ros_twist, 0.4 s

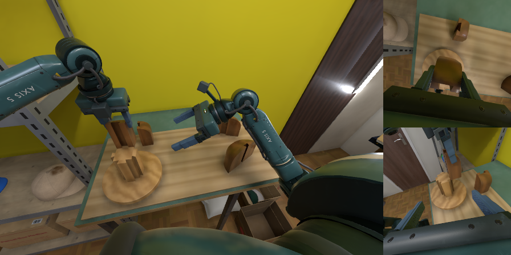R 418 -112 228, 29 82 -49, 94 -33 0, 110. L 514 51 236, 19 -4 -98, -23 -97 0, 56. Base. Head -22 40. Camera 108 -32 517, 70 -29 -65, -38 -93 0

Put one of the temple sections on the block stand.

right_twist: {linear: {x: 0.000, y: 0.000, z: 0.000}, angular: {x: 0.00, y: 0.00, z: 0.00}}
right_gripper: {position: 0.110}
left_twist: {linear: {x: 0.001, y: 0.000, z: -0.016}, angular: {x: 0.00, y: 0.00, z: 0.00}}
left_gripper: {position: 0.046}
cmd_vel: {linear: {x: 0.000, y: 0.000}, angular: {z: 0.000}}
head: {pan: 0.00, tilt: 0.00}
